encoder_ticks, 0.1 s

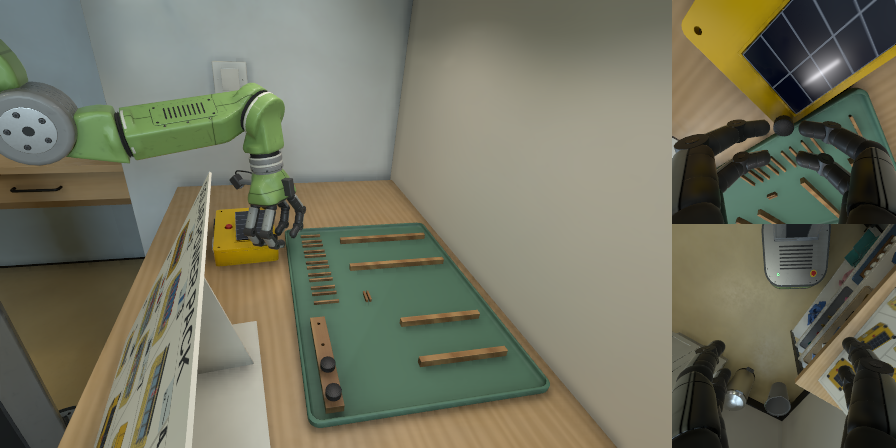R joints -20 -43 87 74 105 165 34, 378 -91 1058, 0 0 -100, 0 100 0, 126, tips 18 -74 147, 18 74 147, -18 74 147, -18 -74 147. L joints 69 -5 23 79 151 111 2, 257 561 848, 15 4 -99, -28 96 0, 27, tips 18 22 131, 18 -22 130, -18 -22 131, -18 21 131. Torso joints 828. Base. Camera 743 175 1237, -58 65 -49, 73 68 5
1825,1561,3041,2888,3240,3926,2438,126,18,-74,147,18,74,147,-18,74,147,-18,-74,147,2829,1993,2305,2944,3768,3311,2070,27,18,22,131,18,-22,130,-18,-22,131,-18,21,131,828,0,0,2048

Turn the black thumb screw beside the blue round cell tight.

1825,1561,3041,2888,3240,3925,2439,126,18,-74,147,18,74,147,-18,74,147,-18,-74,147,2815,1990,2284,2974,3745,3276,2422,27,18,22,131,18,-22,130,-18,-22,131,-18,21,131,828,0,0,2048
